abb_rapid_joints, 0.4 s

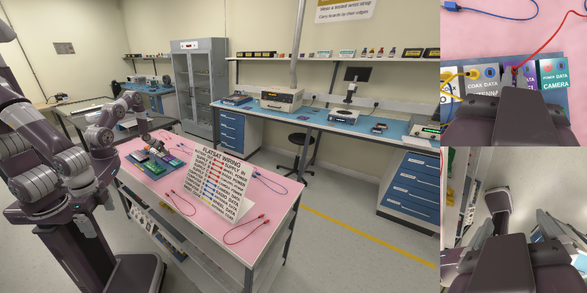R joints 19 -8 22 122 0 45 -19, 309 -273 298, 0 0 -100, 0 -100 0, 94. L joints 71 53 12 117 -37 -36 -1, 269 553 63, 48 31 -82, 55 -84 1, 12. Torso joints 822. Base. Camera 715 -680 773, -2 88 -47, 100 1 -3
T_ROB_R: MoveAbsJ [18.9,-8.4,21.8,121.7,0.0,45.0,-18.9], vmax, fine, tool0;
T_ROB_R: g_MoveTo 94.0;
T_ROB_L: MoveAbsJ [71.1,52.6,11.9,117.1,-37.1,-36.2,-0.8], vmax, fine, tool0;
T_ROB_L: g_MoveTo 11.5;
Set_torso [821.7];
Set_base [0.0,0.0,0.0];

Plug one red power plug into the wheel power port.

T_ROB_R: MoveAbsJ [18.7,-10.0,24.9,119.9,-0.1,45.2,-18.7], vmax, fine, tool0;
T_ROB_L: MoveAbsJ [70.9,57.3,6.9,118.7,-35.7,-37.2,-2.2], vmax, fine, tool0;
T_ROB_L: g_MoveTo 0.0;
Set_torso [823.7];
Set_base [0.2,-0.1,0.0];
